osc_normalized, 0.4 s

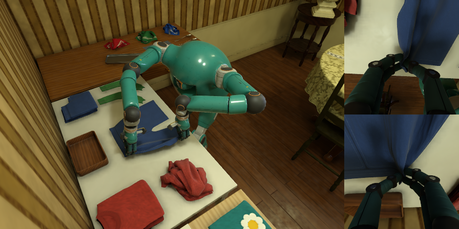R 675 32 36, 22 -8 -97, 34 94 0, 0, tips 0 -8 146, 12 11 146, -12 8 148. L 445 194 52, 0 0 -100, -34 -94 0, 0, tips 0 11 145, 12 -4 146, -12 -4 146. Base. Camera 1061 620 958, -55 -44 -71, -62 79 -1

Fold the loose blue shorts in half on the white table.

[-0.044, -0.114, 0.135, 0.113, -0.044, 0.015, 1.00, 0.000, 0.000, 0.000, 0.000, 0.000, 0.000, 0.000, 0.000, 0.000, -0.080, -0.210, 0.267, 0.078, -0.027, 0.000, 1.00, 0.000, 0.000, 0.000, 0.000, 0.000, 0.000, 0.000, 0.000, 0.000, 0.000, 0.000, 0.000]
